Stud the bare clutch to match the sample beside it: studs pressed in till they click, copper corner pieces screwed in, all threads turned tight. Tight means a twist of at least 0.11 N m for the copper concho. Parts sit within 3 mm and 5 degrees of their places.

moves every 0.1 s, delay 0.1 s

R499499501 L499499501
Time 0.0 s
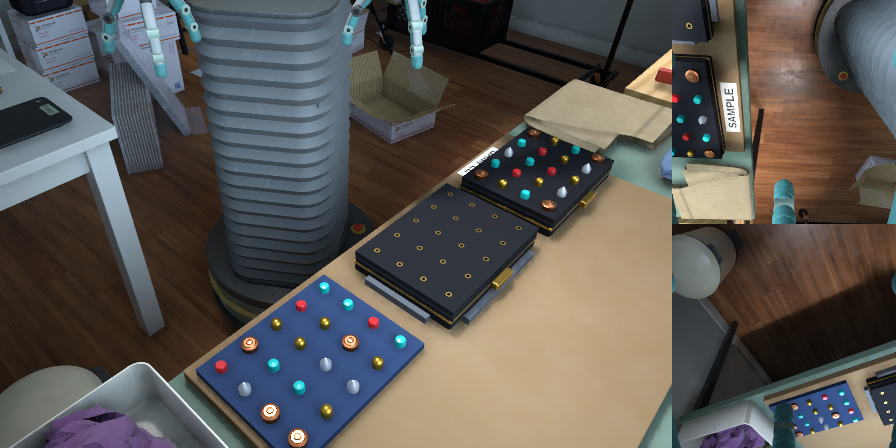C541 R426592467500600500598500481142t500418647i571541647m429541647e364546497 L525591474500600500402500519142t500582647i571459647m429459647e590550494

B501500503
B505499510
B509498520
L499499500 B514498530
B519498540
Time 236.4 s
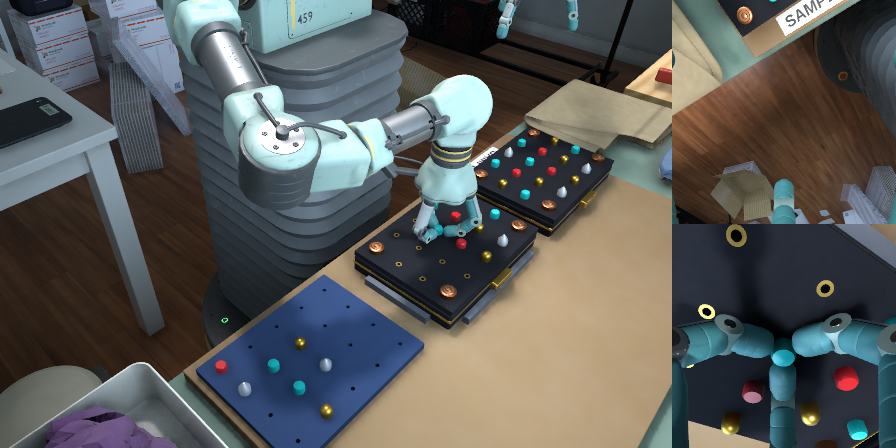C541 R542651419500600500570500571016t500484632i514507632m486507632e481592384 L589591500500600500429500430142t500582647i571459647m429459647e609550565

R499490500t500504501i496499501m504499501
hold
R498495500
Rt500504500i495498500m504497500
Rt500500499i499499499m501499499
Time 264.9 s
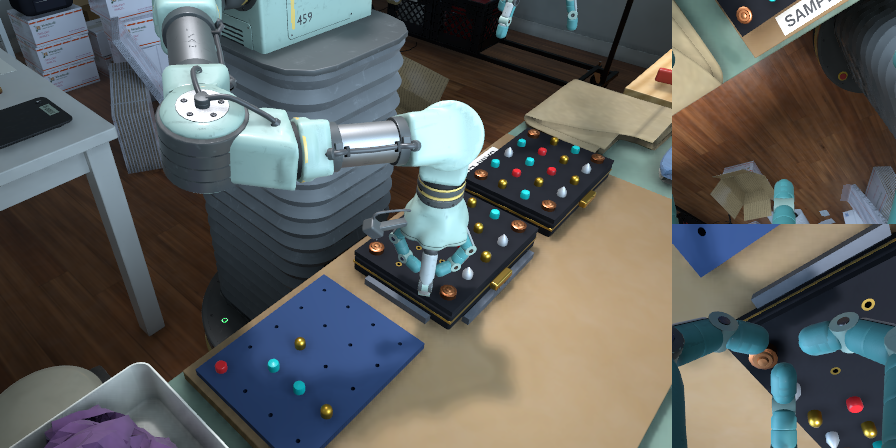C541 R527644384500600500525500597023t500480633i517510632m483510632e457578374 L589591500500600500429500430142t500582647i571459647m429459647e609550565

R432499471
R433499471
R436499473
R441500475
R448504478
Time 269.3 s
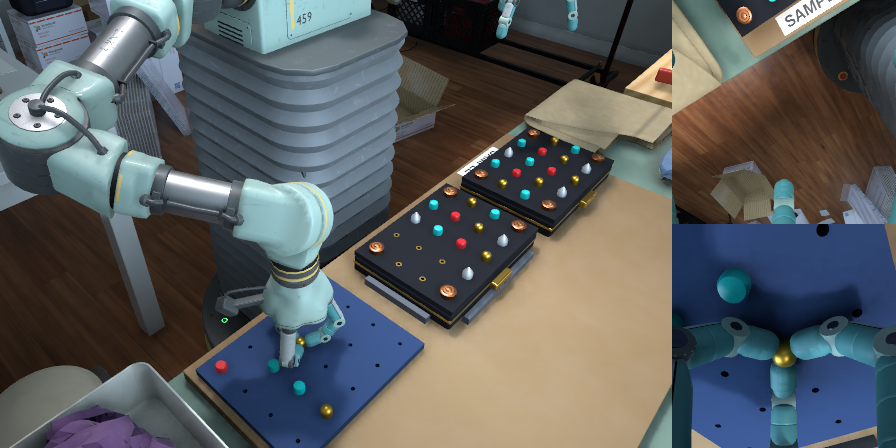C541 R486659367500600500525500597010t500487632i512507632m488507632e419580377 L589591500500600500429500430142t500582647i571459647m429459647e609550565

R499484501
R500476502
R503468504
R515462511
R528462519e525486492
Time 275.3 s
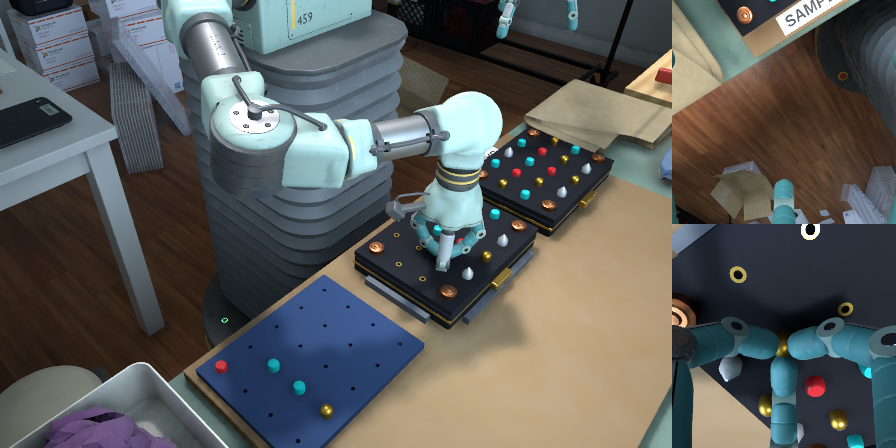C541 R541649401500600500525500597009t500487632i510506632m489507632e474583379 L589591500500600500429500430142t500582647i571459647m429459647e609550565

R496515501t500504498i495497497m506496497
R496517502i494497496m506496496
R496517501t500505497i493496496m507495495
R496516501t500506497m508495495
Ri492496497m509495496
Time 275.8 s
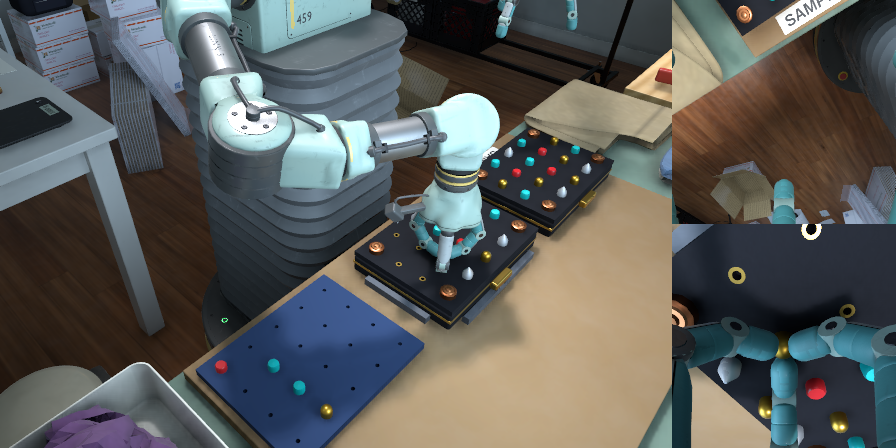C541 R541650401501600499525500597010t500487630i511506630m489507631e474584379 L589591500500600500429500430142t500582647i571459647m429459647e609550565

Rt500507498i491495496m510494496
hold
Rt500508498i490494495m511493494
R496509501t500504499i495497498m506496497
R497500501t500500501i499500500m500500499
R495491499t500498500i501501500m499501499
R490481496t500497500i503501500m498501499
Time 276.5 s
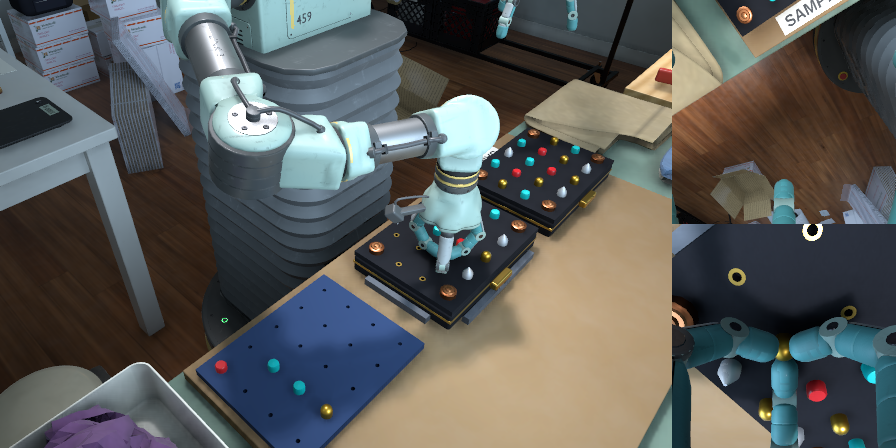C541 R541650401501600500525500597010t500487630i511507630m488507631e474584379 L589591500500600500429500430142t500582647i571459647m429459647e609550564

R478477489t500496500i504502501m497502500
R462480479
R448488471t500497501i503502501m497501501
R439494466t500497502i503502501m497501501
R436498464t500497502i503502501
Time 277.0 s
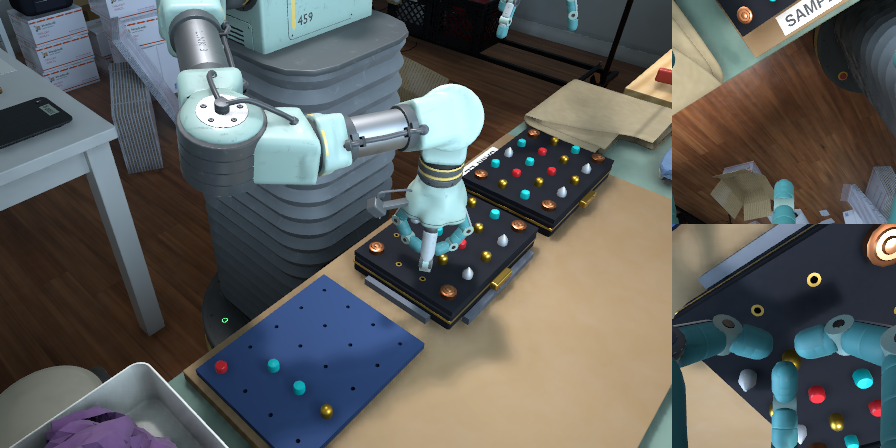C541 R529644395500600500525500597019t500483630i515509631m485509631e459579375 L589591500500600500429500430142t500582647i571459647m429459647e609550565

R435499464i502501502m498501501
R436499464
R435498465t500499501i501500501
R435499465
R435499465
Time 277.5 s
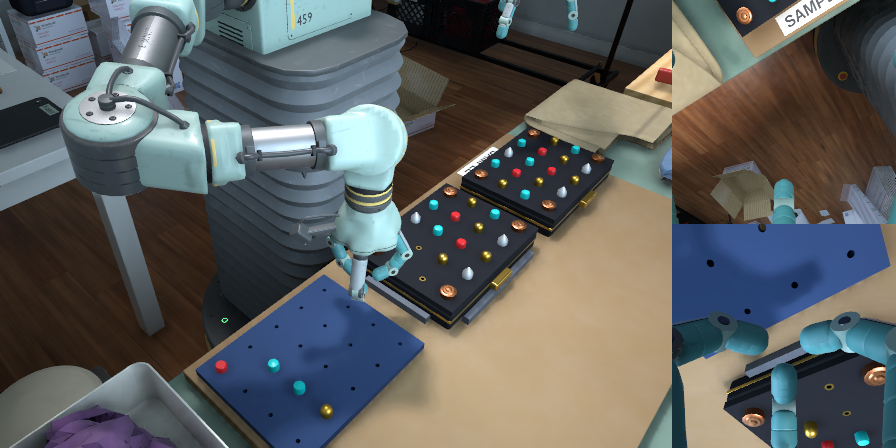C541 R504644382500600500525500597024t500480632i518510633m482510632e431576374 L589591500500600500429500430142t500582647i571459647m429459647e609550565

R436499464
R436499464
R438499465
R441499468
R447501471
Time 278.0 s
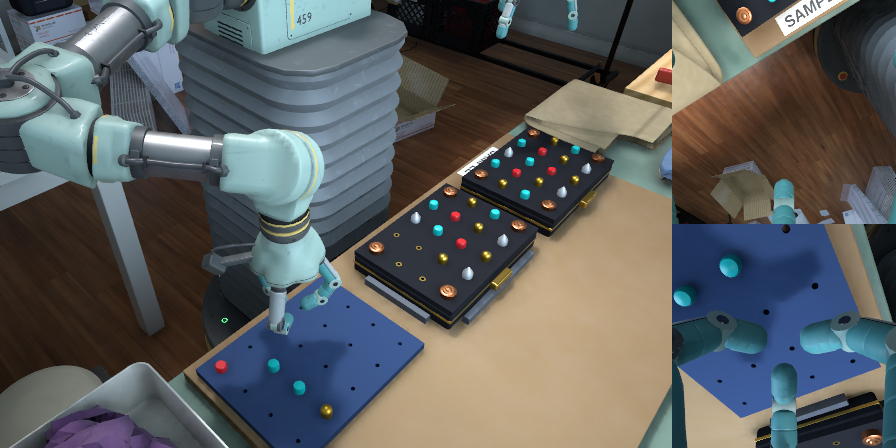C541 R479644368500600500525500597025t500479633i518510633m482510632e408572380 L589591500500600500429500430142t500582647i571459647m429459647e609550565

R453505475
R462510480
R470514484
R478516489
R485515492
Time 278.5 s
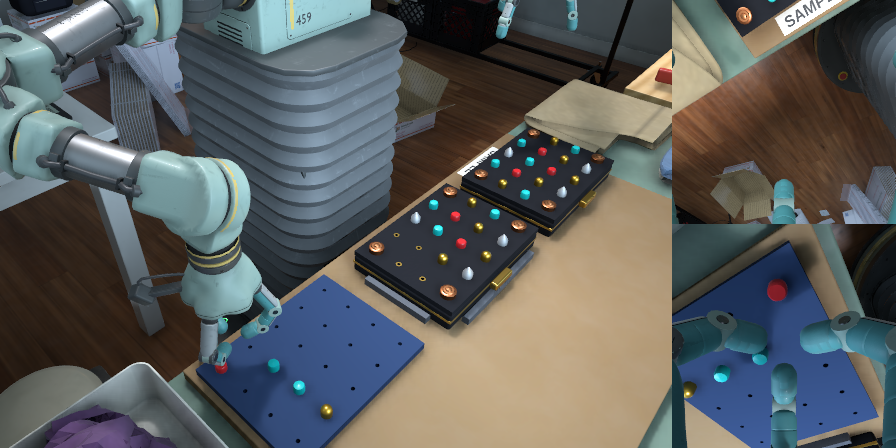C541 R462647360500600500525499597025t500479633i518510633m482510632e398571385 L589591500500600500429500430142t500582647i571459647m429459647e609550565

R491511496
hold
hold
hold
hold
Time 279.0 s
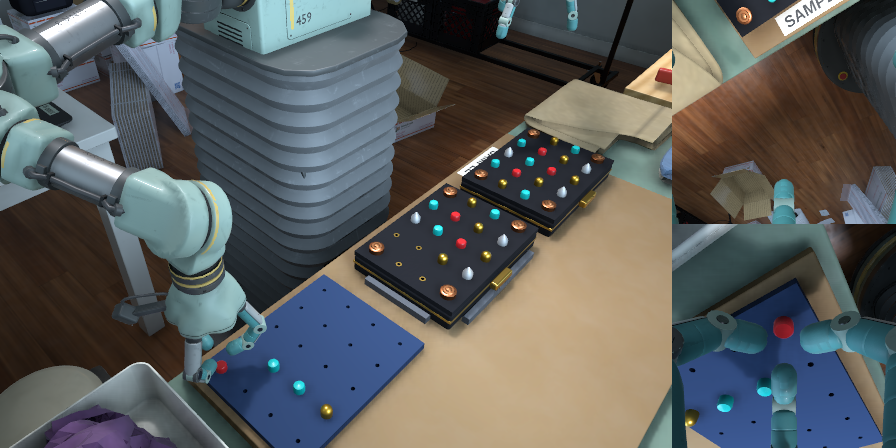C541 R459651358500600500525500597025t500479633i518510633m482510632e398571386 L589591500500600500429500430142t500582647i571459647m429459647e609550565

hold
hold
R500499501
R501499501
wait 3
R500507501
R500514502
R500518502
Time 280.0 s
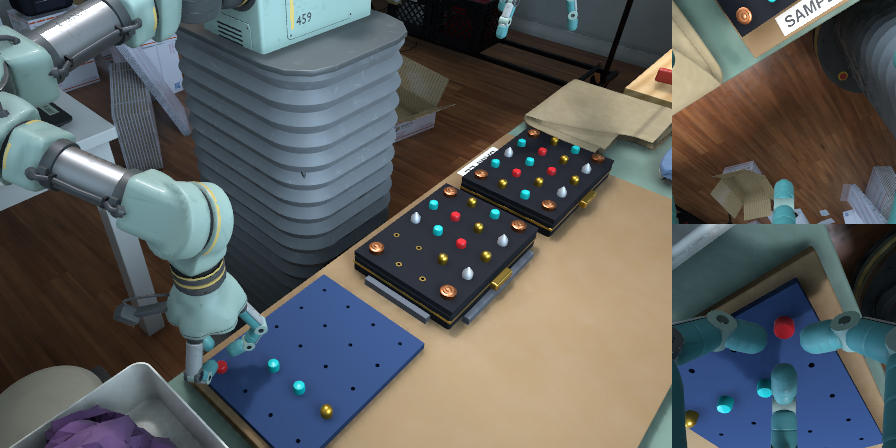C541 R460653358500600500525500597025t500479633i518510633m482510632e398572385 L589591500500600500429500430142t500582647i571459647m429459647e609550565

R500516501e506502497
R500511500
R499508501t500505500i496498500m503498500
Rt500506500m504498500
R499503501i495498500m504498500
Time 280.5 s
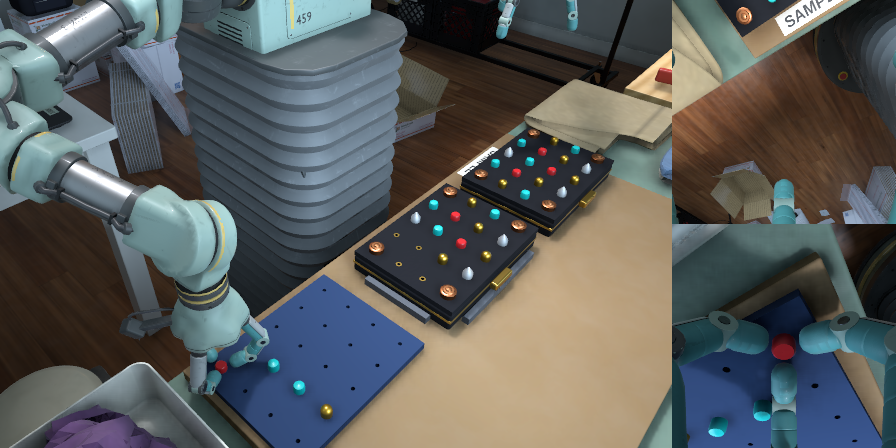C541 R460658358500600500525500597019t500483633i515509633m484509632e400573384 L589591500500600500429500430142t500582647i571459647m429459647e609550565

R500502501t500504500i495497500m504497500
Rt500504500i495497500m504497500
R500501501t500502500i498499500m502499500
Rt500501498i498499498m502499498
Rt500503497i495497496m505497496
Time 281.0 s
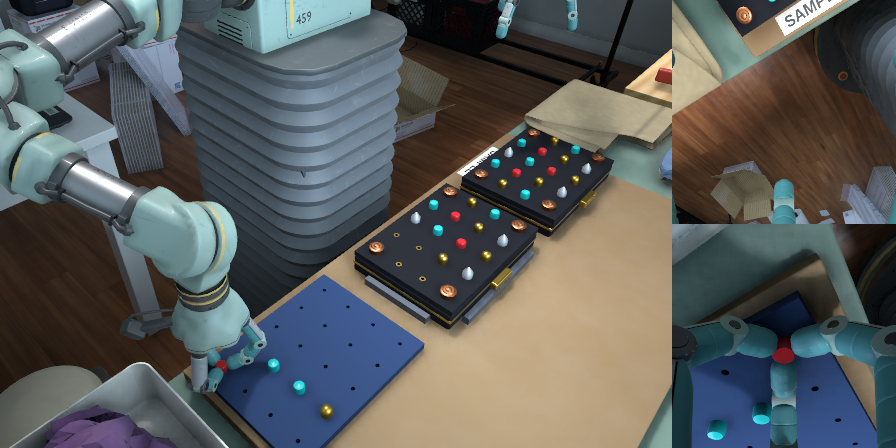C541 R460659358500600500525500597013t500486633i512507633m487508633e400573384 L589591500500600500429500430142t500582647i571459647m429459647e609550565

Rt500504497i493496495m507496495
hold
R499500501
Rt500503498i495497497m505497497
R499498501i496498497m505498497
R499495501t500502499i496498498m504498498
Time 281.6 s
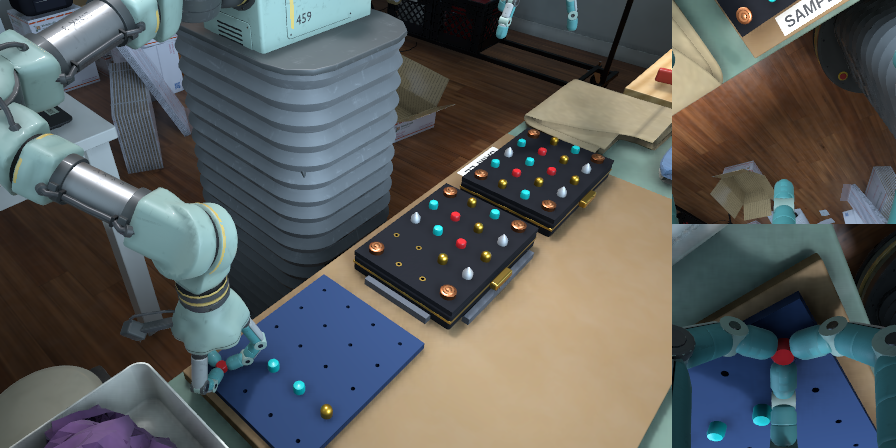C541 R460659358500600500525500597011t500486632i511507632m487507632e400573384 L589591500500600500429500430142t500582647i571459647m429459647e609550565

R499490501i497498498
R500484501t500501499m503498498
R501475502i497499498
R503467504
R515462512m503499498
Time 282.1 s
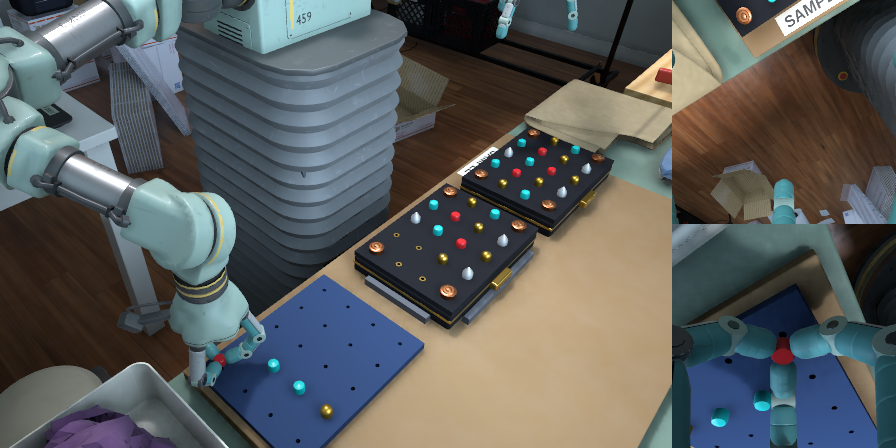C541 R460653358500600500525500597012t500486632i512507632m487507632e398571385 L589591500500600500429500430142t500582647i571459647m429459647e609550565

R528462522
R542472533
R551483539i498499499
R556492543
R558496544
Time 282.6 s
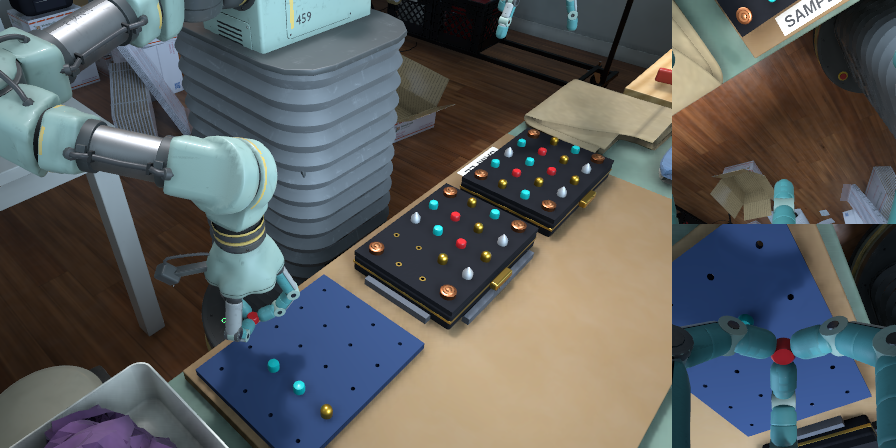C541 R475643369500600500525500597012t500486632i512507632m487507632e407571381 L589591500500600500429500430142t500582647i571459647m429459647e609550565

R558498545
R558499545
R558499546e566511488
R558499545e567510491
R558498545e570509495
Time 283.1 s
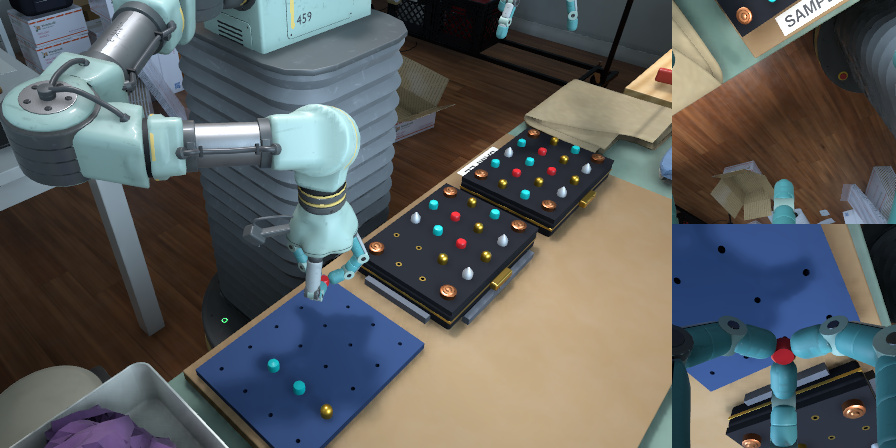C541 R499643386500600500525500597012t500486632i512507632m487507632e430576374 L589591500500600500429500430142t500582647i571459647m429459647e609550565

R557498545
R554499542
R550499539
R544499535
R539499531
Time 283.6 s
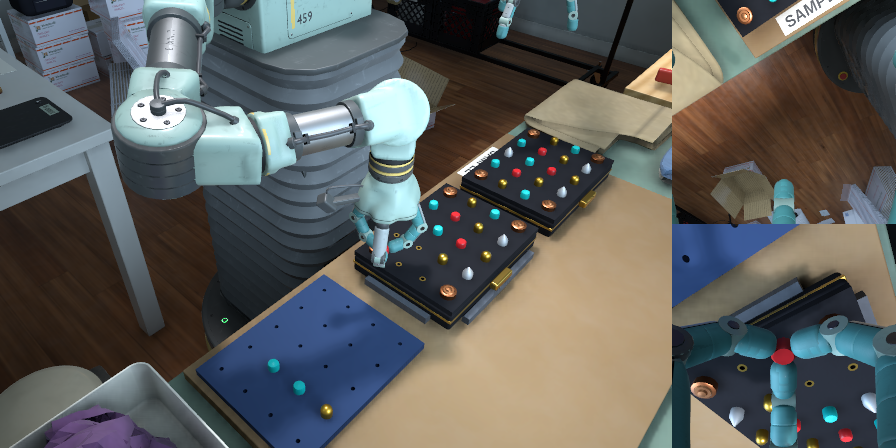C541 R521643401500600500525500597012t500486632i512507632m487507632e456580374 L589591500500600500429500430142t500582647i571459647m429459647e609550565

R532500526
R526501521
R520502516
R515503512
R509502508
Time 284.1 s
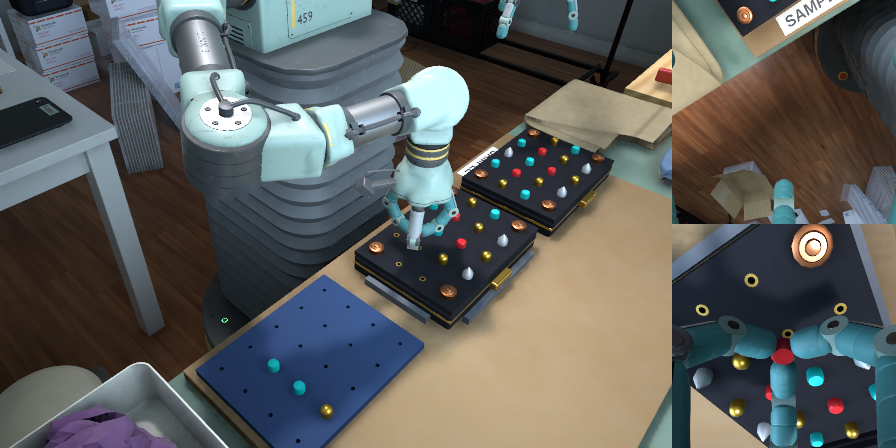C541 R532644409500600500525500597012t500486632i512507632m487507632e469582377 L589591500500600500429500430142t500582647i571459647m429459647e609550565

hold
hold
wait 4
R498500499
hold
hold
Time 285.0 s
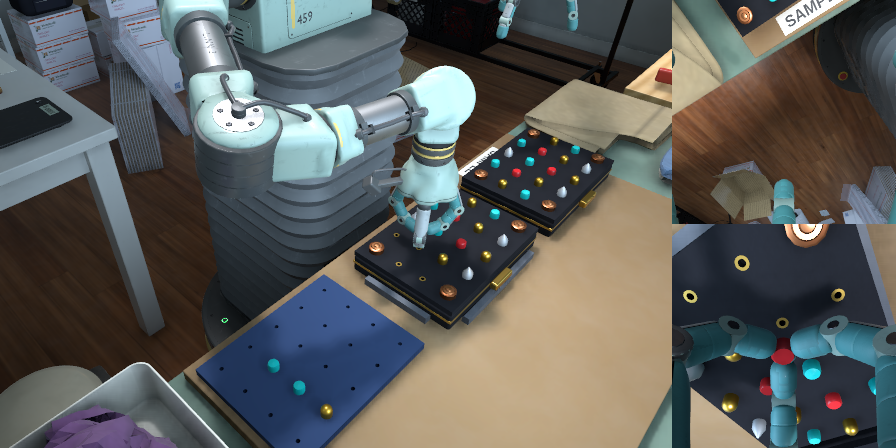C541 R533644410500600500525500597012t500486632i512507632m487507632e470582378 L589591500500600500429500430142t500582647i571459647m429459647e609550565

R498499500
hold
hold
R498506500t500503499i495497497m505497497
R498513500t500504498i494496496m506496496
R498517500
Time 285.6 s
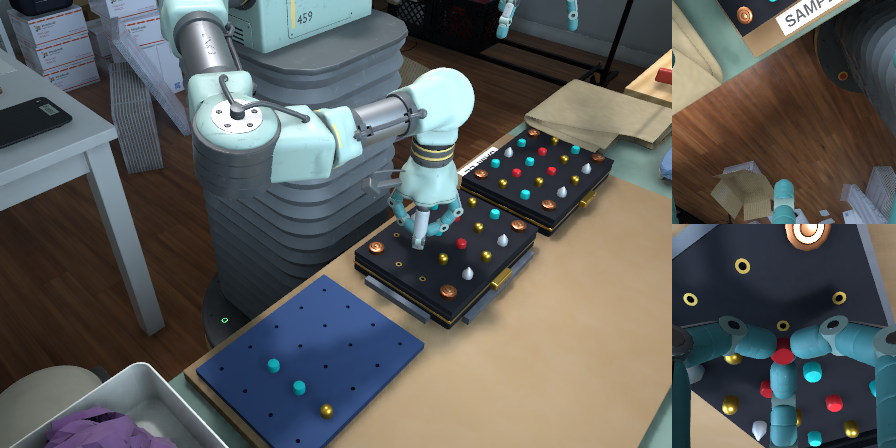C541 R533646410500600500525500597012t500486632i512506632m488507632e470583378 L589591500500600500429500430142t500582647i571459647m429459647e609550565

R499515500i494497496
R499511500
R499508501
hold
R499502500
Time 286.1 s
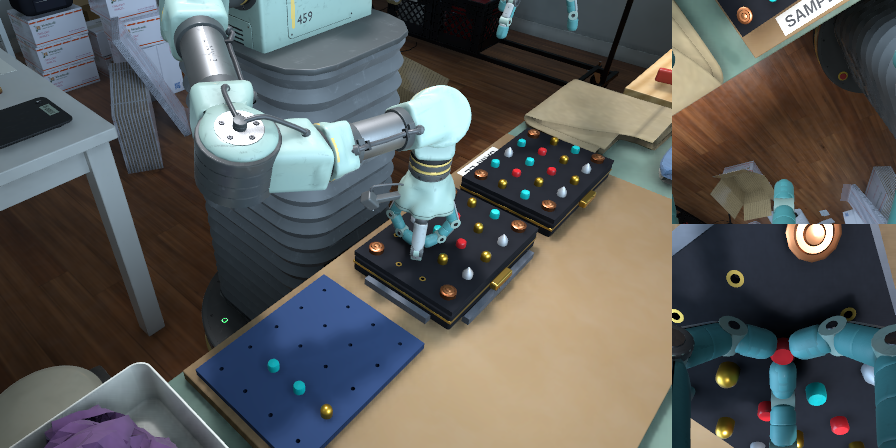C541 R533651410500600500525500597011t500486632i511506632m487506632e470586379 L589591500500600500429500430142t500582647i571459647m429459647e609550565

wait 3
Rt500502499i497498498m503498498
Rt500500501i499500500m501500500
Rt500498500i501501500m499501500
Rt500497500i502501500m498501500
hold
hold
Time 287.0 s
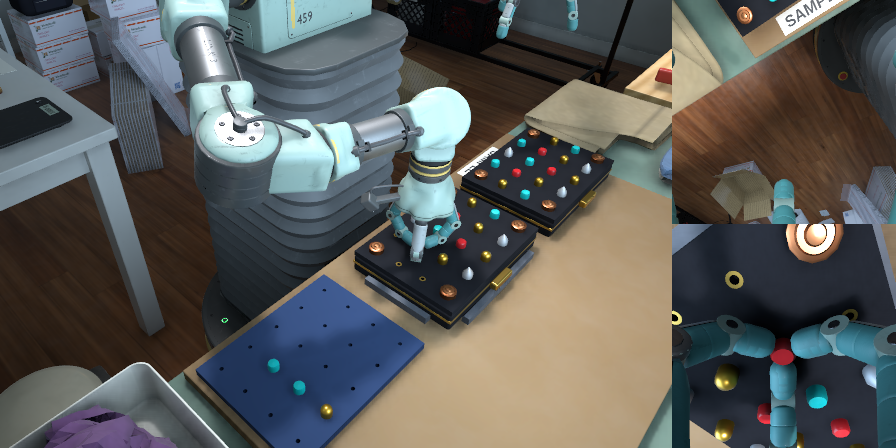C541 R533651409500600500525500597015t500484632i513507632m486507632e470586379 L589591500500600500429500430142t500582647i571459647m429459647e609550565

R499497501
R499493501
R499492501t500505501i496498501m504499501
R499493500
Rm504498501
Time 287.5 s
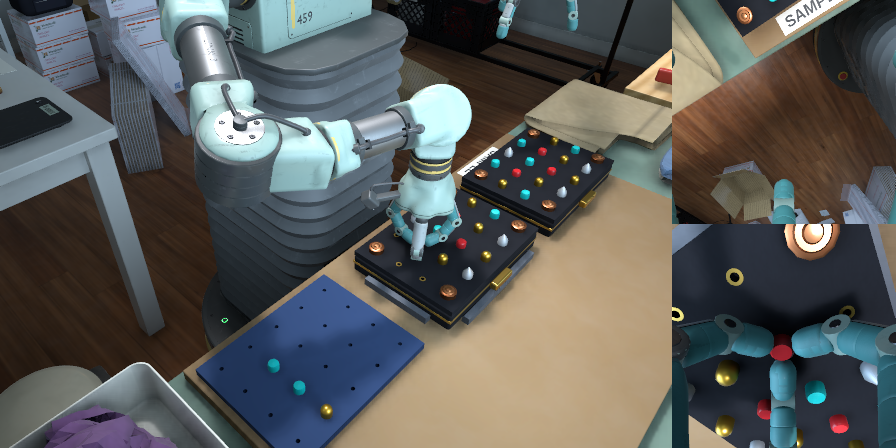C541 R533650410500600500525500597012t500486633i512506633m487507633e470586379 L589591500500600500429500430142t500582647i571459647m429459647e609550565

Rt500500499i499500499m501500499
Rt500503497i495497496m505497496
Rt500504497i494497496m506497496
R498501500
R498503501t500505497m506496496
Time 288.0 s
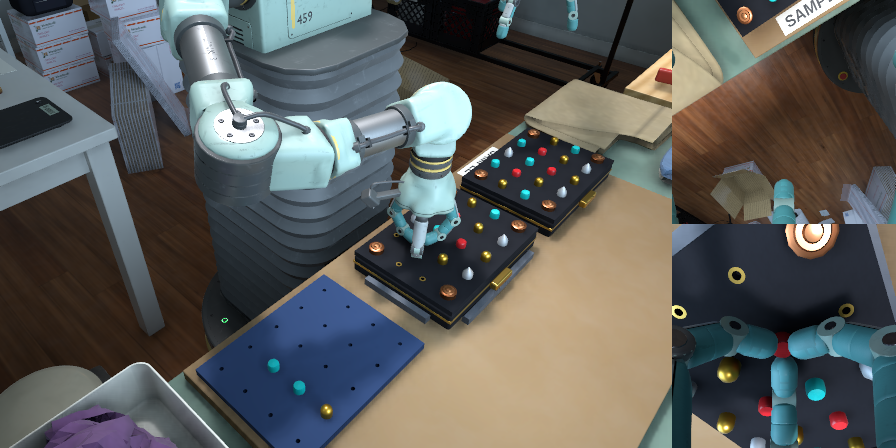C541 R533649410500600500525500597010t500487632i511506632m488507632e470585378 L589591500500600500429500430142t500582647i571459647m429459647e609550565

R497508501t500506497i493496496m507495496
R497514501i492495495m507495495
R496517502
R496517501t500507496i491495494m509495494
hold
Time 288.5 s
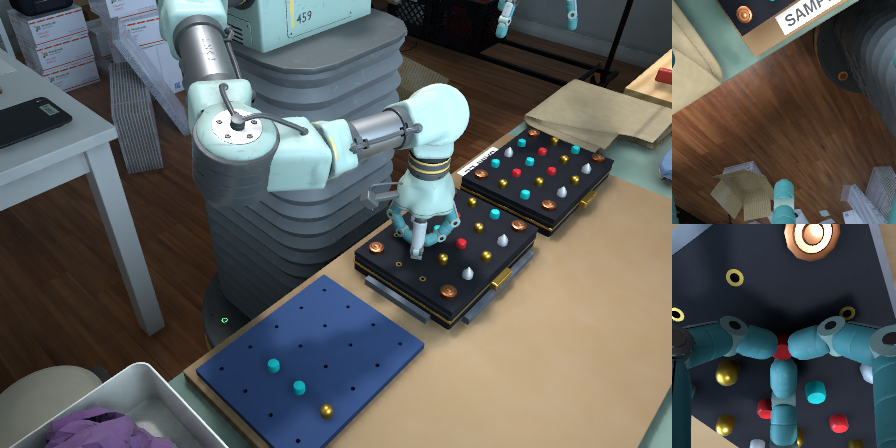C541 R533650410501600500525500597011t500486631i511506631m488507631e469586379 L589591500500600500429500430142t500582647i571459647m429459647e609550565

hold
Rt500508497i490494495m511494495
Rt500509497i489494495m511493495
Ri488493494m512493494
R497509501t500505498i494496497m506496497
R498500501t500500499i499500500m501500500
R497490499t500498500i501501500m499501500
R494480496t500497500i503502500m498502500
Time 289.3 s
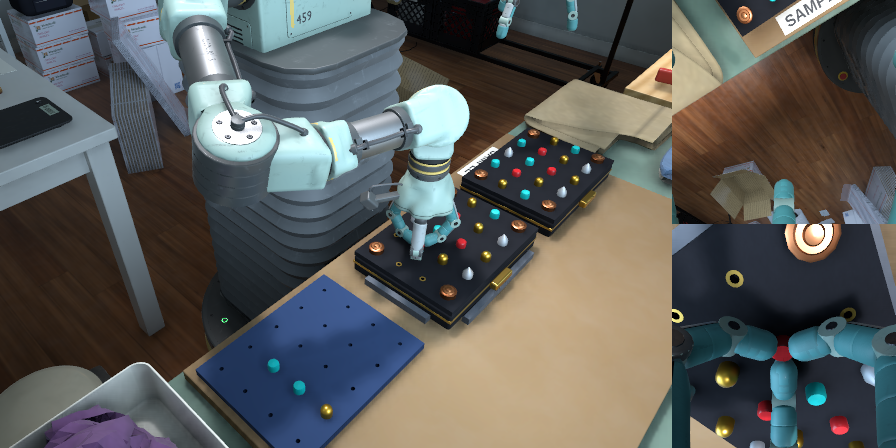C541 R533650410500600500525500597011t500486630i511506631m487507631e470586379 L589591500500600500429500430142t500582647i571459647m429459647e609550565

R485476486t500496500i504502500m497502500
R472479474t500497501i504502501
R459487462t500497501i504502501m497501501
R453493455t500498502i503502502m498501502
R450497452t500498501
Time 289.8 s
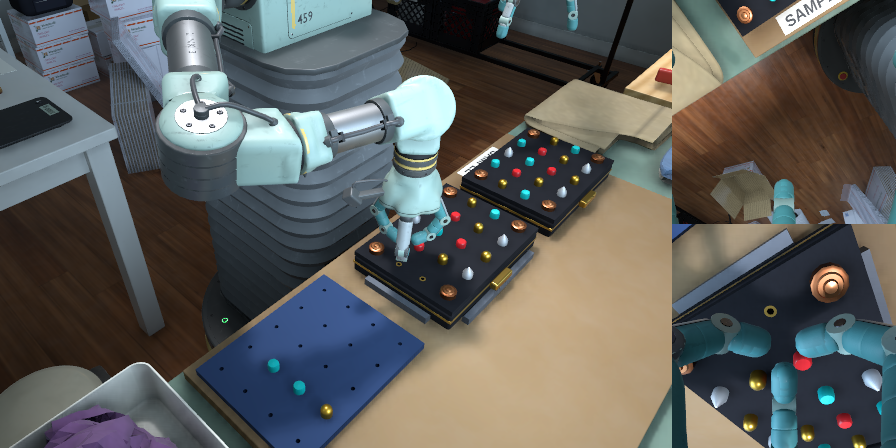C541 R522644400500600500525500597021t500481632i516509631m484509631e456580374 L589591500500600500429500430142t500582647i571459647m429459647e609550565

R449499452m499501501
R449499452
R449499452m499500500
R449499452i501500500
R449499451
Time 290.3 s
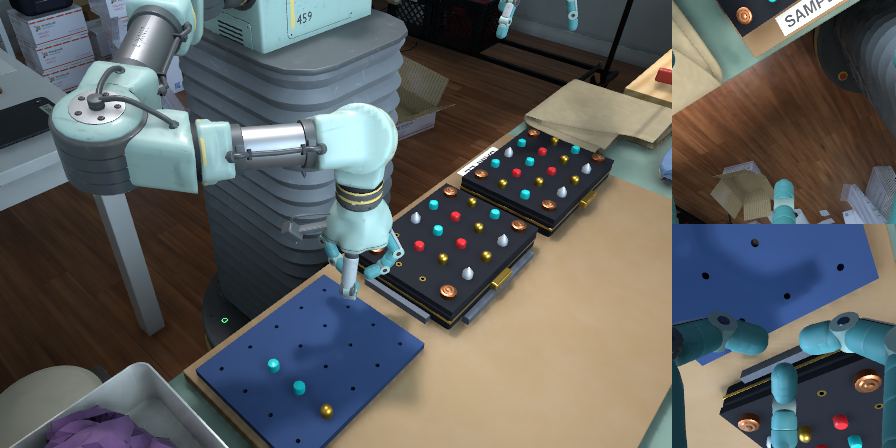C541 R502644381500600500525500597024t500480632i517510632m483510632e432577374 L589591500500600500429500430142t500582647i571459647m429459647e609550565

R451499453
R454499456
R459502461
R464506466
R470510473
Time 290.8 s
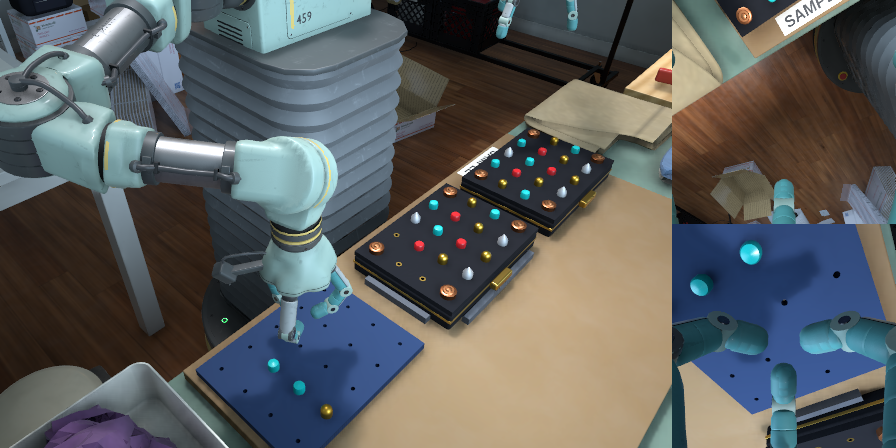C541 R484645365500600501525499597024t500480632i518510632m482510632e416574377 L589591500500600500429500430142t500582647i571459647m429459647e609550565

R476514479
R482515485
R488514490
R493511494
hold
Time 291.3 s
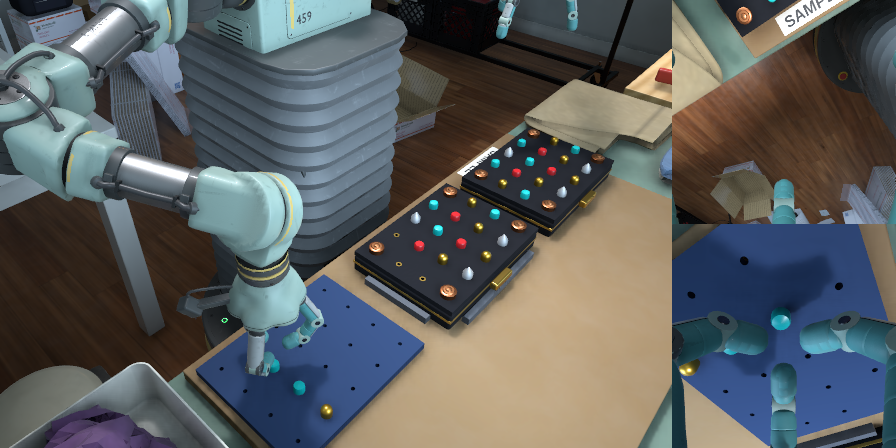C541 R477650358500600501525499597024t500480632i518510632m482510632e412575379 L589591500500600500429500430142t500582647i571459647m429459647e609550565

hold
hold
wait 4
R500498502
hold
hold
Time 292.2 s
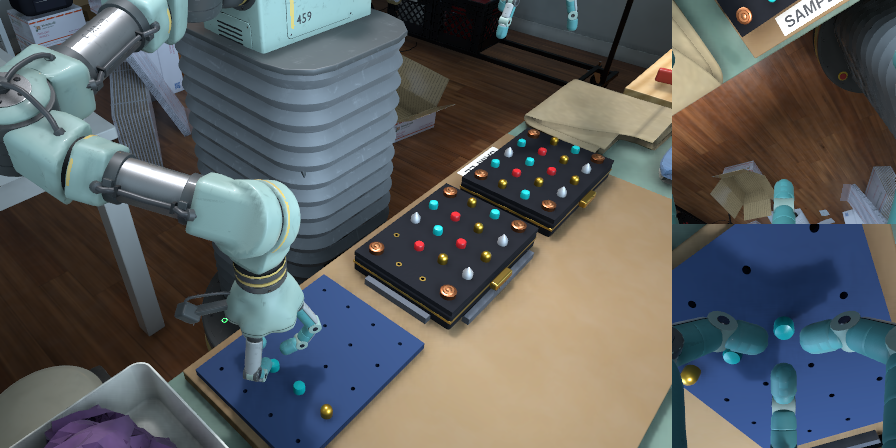C541 R477651358500600500525500597024t500480632i518510632m482510632e412575379 L589591500500600500429500430142t500582647i571459647m429459647e609550565

R500499501
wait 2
R500507501
R500514501e507503498
R500518501e508505498
R500516500
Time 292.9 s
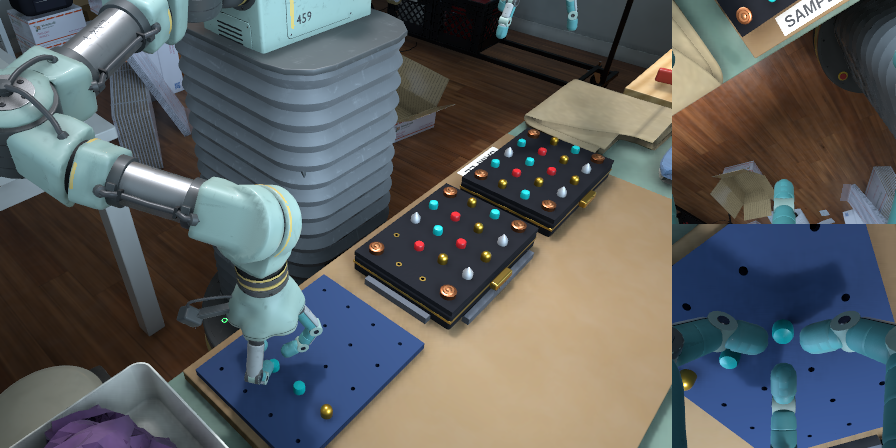C541 R477655358500600500525500597024t500480632i518510632m482510632e413576379 L589591500500600500429500430142t500582647i571459647m429459647e609550565

R499512500
R499508501t500504500i496498500m504498500
R499505501t500505500
R500503501i496498500m504498500
Rt500504500i496498500m504498500
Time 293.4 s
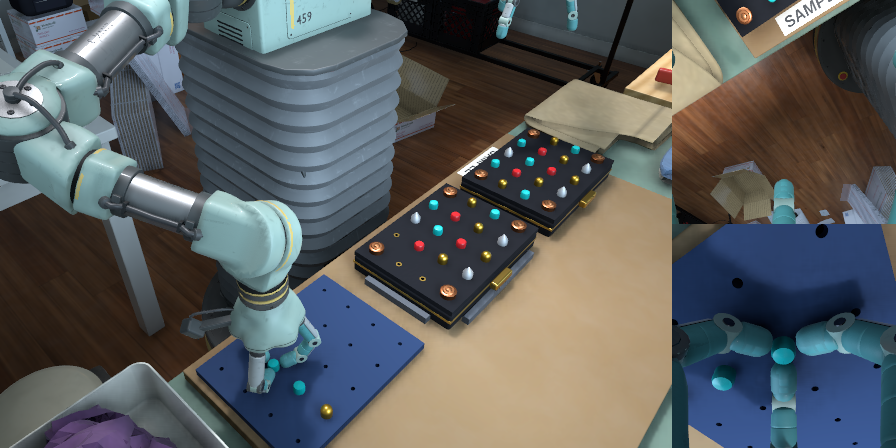C541 R477659358500600500525500597016t500484632i514508633m486508632e413577379 L589591500500600500429500430142t500582647i571459647m429459647e609550565

R500501501t500503500i496498500m504498500
Rt500501500i496498500m502499500
Ri498499499m502499499
Rt500502498i496498497m504498497
Rt500504497i494497495m507496495
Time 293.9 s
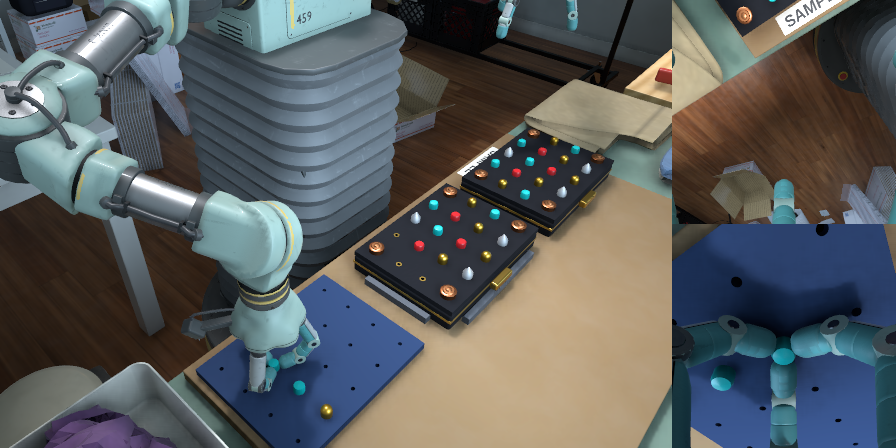C541 R477659358500600500525500597013t500486632i512507632m487507632e413577379 L589591500500600500429500430142t500582647i571459647m429459647e609550565

hold
hold
R499497501i495497497m505497497
R499494501t500502499i496498498
R499490501m504498498
R499484501t500501500i498499499m502499499
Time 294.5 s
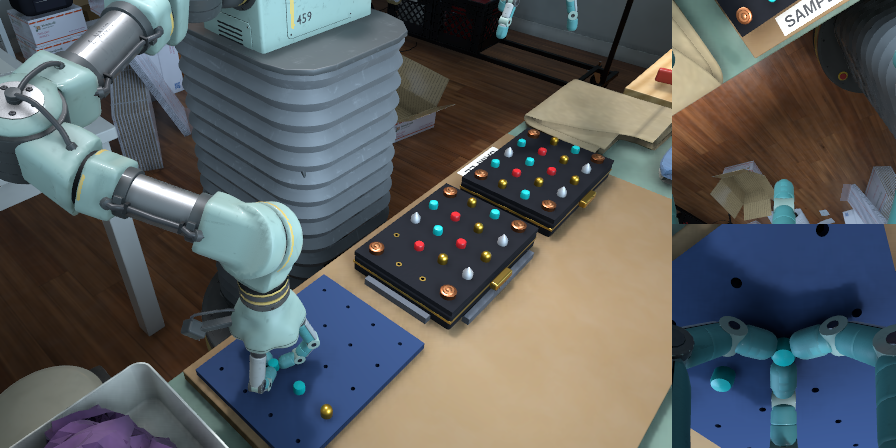C541 R477658358500600500525500597011t500486632i512506632m488507632e413577379 L589591500500600500429500430142t500582647i571459647m429459647e609550565

R500476502
R502468504t500501499
R511463515
R520462528
R530471542
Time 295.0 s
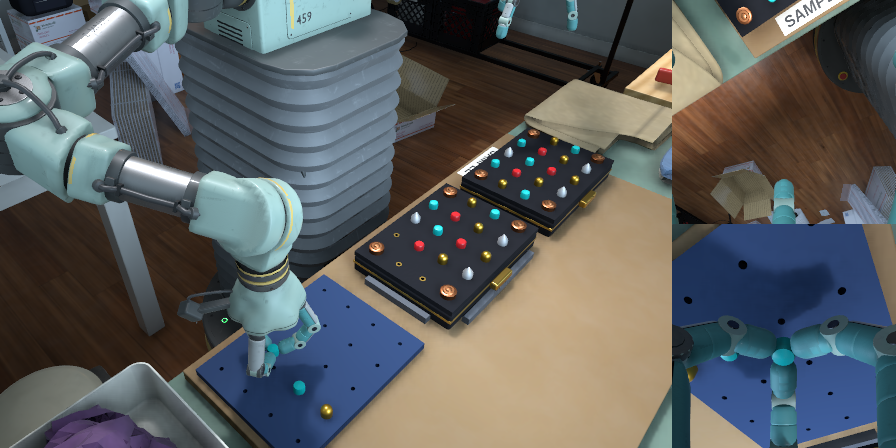C541 R479648360500600500525500597012t500485632i512507632m487507632e413573378 L589591500500600500429500430142t500582647i571459647m429459647e609550565

R536483550
R541492555
R542497557
R542498558
R542499559
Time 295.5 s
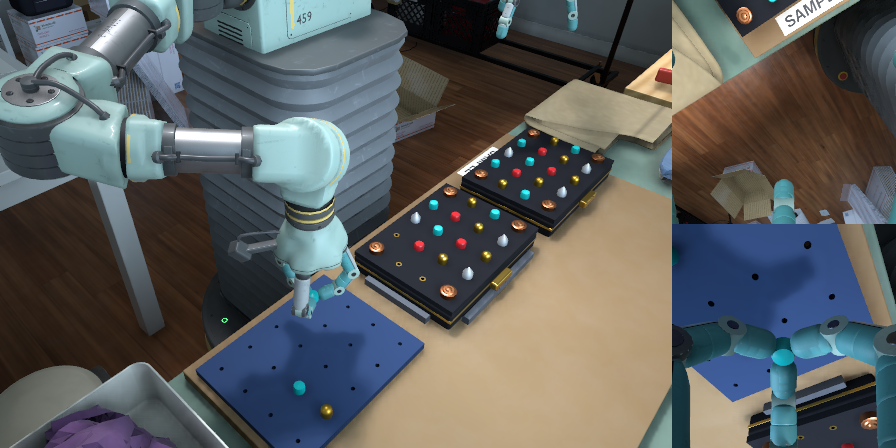C541 R494643379500600500525500597012t500485632i512507632m487507632e426575375 L589591500500600500429500430142t500582647i571459647m429459647e609550565

R542499558e558509496
R541499558e561509499
R539498554e560509502
R536498551
R532499545
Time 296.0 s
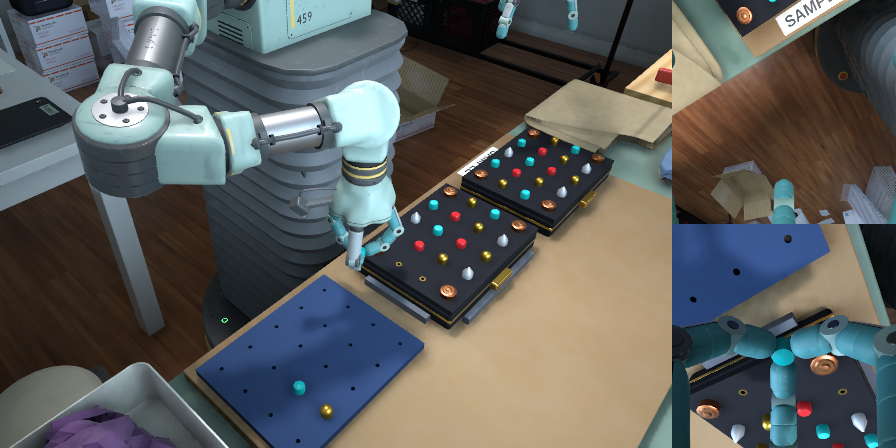C541 R512643401500600500525500597012t500485632i512507632m487507632e449579374 L589591500500600500429500430142t500582647i571459647m429459647e609550565

R528500540
R523501533
R519502528
R514502521
R510503516
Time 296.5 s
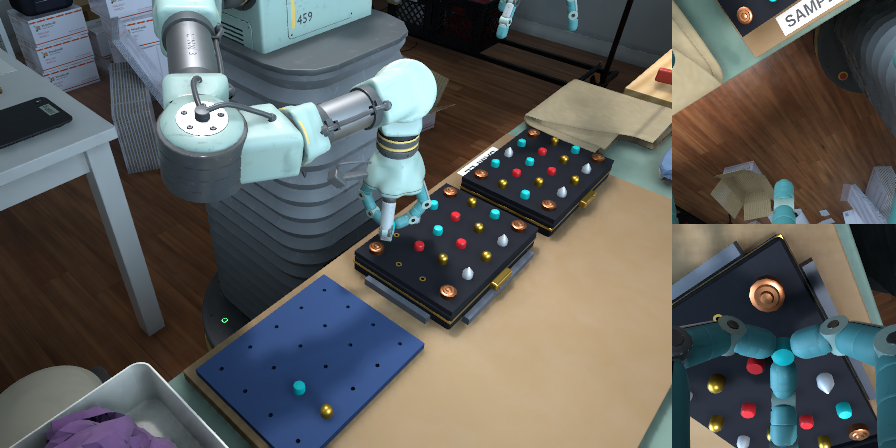C541 R522643415500600500525500597012t500485632i512507632m487507632e465583376 L589591500500600500429500430142t500582647i571459647m429459647e609550565

R506502509
hold
hold
hold
hold
